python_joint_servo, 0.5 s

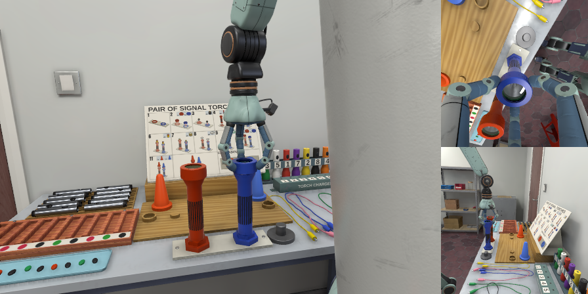R joints 0 15 126 0 30 -160, 363 0 200, 0 0 -100, -94 34 0, 52, tips 0 -34 146, 29 16 146, -29 17 146. Torso joints 272. Base. Camera -134 303 351, 88 -43 -19, -45 -89 -3
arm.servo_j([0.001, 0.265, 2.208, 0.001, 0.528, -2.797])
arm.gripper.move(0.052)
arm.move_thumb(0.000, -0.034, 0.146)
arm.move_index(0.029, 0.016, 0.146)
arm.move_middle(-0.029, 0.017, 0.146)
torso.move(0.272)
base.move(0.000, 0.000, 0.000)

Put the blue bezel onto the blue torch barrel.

arm.servo_j([0.001, 0.270, 2.207, 0.006, 0.524, -1.781])
arm.gripper.move(0.037)
arm.move_thumb(0.000, -0.020, 0.142)
arm.move_index(0.012, 0.007, 0.140)
arm.move_middle(-0.012, 0.007, 0.140)
